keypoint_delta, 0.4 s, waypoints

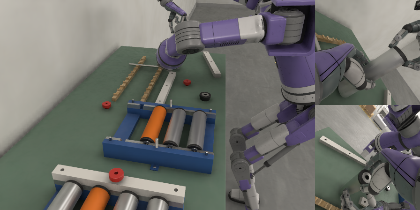R 105 355 1323, -2 98 -18, 98 -2 -20, 38, tips 15 21 124, 25 74 125, 6 74 124, -10 43 56. L 99 451 1305, 67 15 72, 74 -8 -67, 42, tips 14 -18 125, 20 -74 125, 4 -75 125, -12 -75 121. Base. Camera 1345, 0 51 86, 100 -1 0

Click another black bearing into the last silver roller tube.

R499495503515500498486500505t505541484i496478494m500479493r500500500 L499500501489501510511499491t502476495i500512498m500507498r500504499 B500500500
